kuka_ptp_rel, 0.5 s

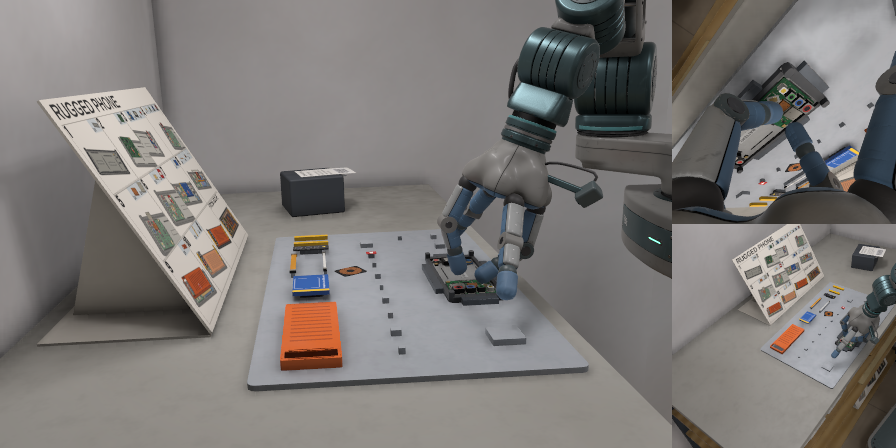R joints 51 -116 21 121 21 25 48, 423 168 37, 37 4 -93, 92 11 37, 12, tips 0 -15 157, 124 0 138, 0 15 157, -124 0 138. Torso joints 536. Camera 524 933 286, 9 -97 -24, -100 -8 -4

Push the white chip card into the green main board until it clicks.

PTP_REL {A1 0.09, A2 -0.30, A3 0.40, A4 0.40, A5 0.09, A6 -1.21, A7 0.53}
GRIP(12.1)
